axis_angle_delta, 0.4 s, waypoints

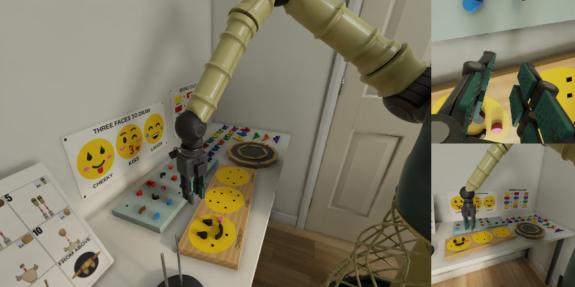R 731 -260 76, 1 0 -100, -85 -53 -1, 29. Base. Camera 751 277 510, -15 -89 -43, -99 16 0

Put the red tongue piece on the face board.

position: 3.6 -10.7 -0.1; rotation: -0.01 0.01 -1.00 34.2
base: 0.0 0.0 0.0
